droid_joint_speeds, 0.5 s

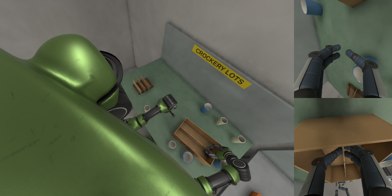R joints 25 -10 104 34 -72 155, 418 -268 76, -10 37 -92, -99 -8 8, 0, tips 0 -8 145, 12 7 146, -12 8 146. L joints -14 -11 117 -2 -107 -3, 460 129 140, 61 -15 -78, -74 24 -63, 12, tips 0 15 145, 12 -14 147, -12 -14 147. Torso joints 793. Base. Camera 77 46 921, 33 34 -88, 72 -70 0

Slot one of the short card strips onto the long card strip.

[0.00, 0.00, 0.00, 0.00, 0.00, 0.00, 1.00, 0.000, 0.000, 0.000, 0.000, 0.000, 0.000, 0.000, 0.000, 0.000, 0.81, -0.01, -0.07, 0.81, 0.24, 0.91, 0.90, 0.000, 0.000, 0.000, 0.000, 0.000, 0.000, 0.000, 0.000, 0.000, 0.000, 0.000, 0.000, 0.000]
